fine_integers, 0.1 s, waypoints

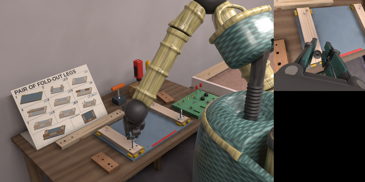R 527 144 109, 56 -19 -81, -31 -95 0, 24. Camera -418 644 862, 77 -44 -46, -52 -85 -5
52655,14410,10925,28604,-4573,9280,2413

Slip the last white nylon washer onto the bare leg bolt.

52668,14393,8895,28579,-4607,9376,1738
